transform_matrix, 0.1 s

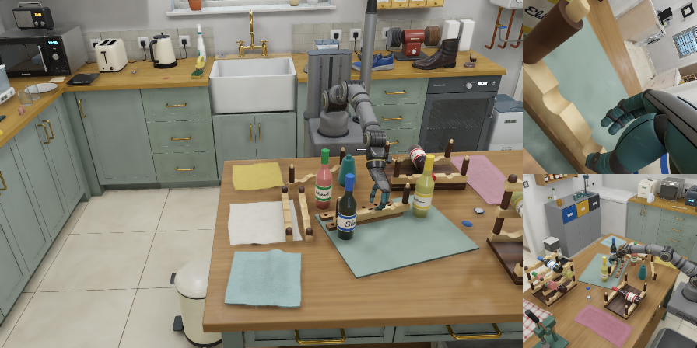R 709 47 74, 7 -25 -97, 96 28 0, 34, tips 12 16 105, 20 62 106, 5 63 106. Base. Camera 1899 -311 908, -86 -2 -51, 0 100 -4
matrix: -0.266 0.961 0.074 0.709 0.929 0.276 -0.247 0.047 -0.258 0.003 -0.966 0.074; gripper: 0.034; thumb: 0.012 0.016 0.105; index: 0.020 0.062 0.106; middle: 0.005 0.063 0.106
base: 0.000 0.000 0.000

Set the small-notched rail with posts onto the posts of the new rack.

matrix: -0.266 0.961 0.073 0.710 0.929 0.276 -0.247 0.043 -0.258 0.002 -0.966 0.060; thumb: 0.013 0.017 0.105; index: 0.020 0.063 0.106; middle: 0.005 0.063 0.105
